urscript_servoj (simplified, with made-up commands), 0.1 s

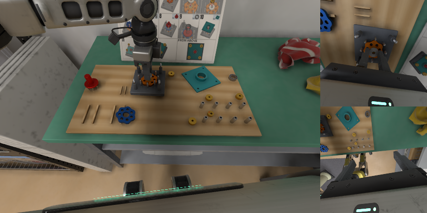R joints -3 120 35 105 -51 108 -148, 314 -344 333, 0 0 -100, 0 -100 0, 110. L joints 96 9 -100 77 97 -82 142, 478 -4 63, 1 0 -100, 97 -25 1, 25. Torso joints 380. Base. Head -6 56. Camera 111 -8 391, 56 -6 -83, -11 -99 0
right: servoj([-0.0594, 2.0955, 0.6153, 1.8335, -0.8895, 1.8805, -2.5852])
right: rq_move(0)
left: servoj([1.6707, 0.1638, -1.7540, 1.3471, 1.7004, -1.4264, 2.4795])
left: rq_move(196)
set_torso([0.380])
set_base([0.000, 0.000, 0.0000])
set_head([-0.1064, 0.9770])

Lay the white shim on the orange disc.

left: servoj([1.6631, 0.1622, -1.7571, 1.3448, 1.6947, -1.4204, 2.4792])
left: rq_move(255)
set_base([0.000, 0.000, -0.0003])
